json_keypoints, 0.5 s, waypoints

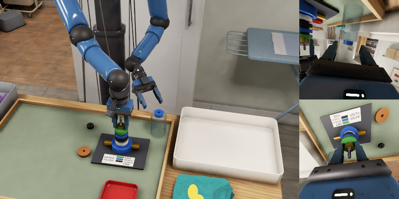R 589 106 160, 0 0 -100, -18 -98 0, 37. L 429 234 142, 84 41 -34, -44 90 0, 68. Base. Camera 1611 207 1134, -77 1 -64, 0 100 1
{"right": {"points": [589.0, 106.1, 279.8, 594.3, 134.0, 159.8, 583.9, 77.9, 159.9]}, "left": {"points": [327.4, 183.8, 183.2, 409.3, 273.0, 142.3, 447.9, 194.1, 142.2]}, "base": [0.0, 0.0, 0.000]}

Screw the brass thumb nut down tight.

{"right": {"points": [588.5, 106.3, 279.8, 590.0, 116.0, 159.8, 587.1, 96.2, 159.8]}, "base": [0.0, -0.2, 0.000]}
